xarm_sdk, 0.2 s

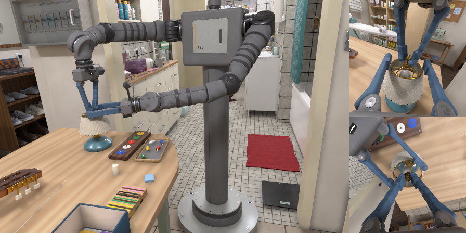R 624 -345 176, 0 0 -100, 100 -1 0, 14. L 621 -341 162, 50 -86 -6, -87 -50 0, 91. Camera 1359 396 453, -85 -42 -32, -42 90 -6
right.set_servo_cartesian([623.7, -344.9, 176.3, -179.9, -0.1, 89.3])
right.set_gripper_position(93)
left.set_servo_cartesian([620.8, -341.3, 161.6, -178.2, -86.3, -61.7])
left.set_gripper_position(623)

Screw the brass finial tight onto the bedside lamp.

right.set_servo_cartesian([622.9, -345.5, 176.3, -179.9, -0.1, 53.8])
right.set_gripper_position(74)
left.set_servo_cartesian([620.9, -341.2, 160.6, -176.7, -86.2, -63.2])
left.set_gripper_position(608)
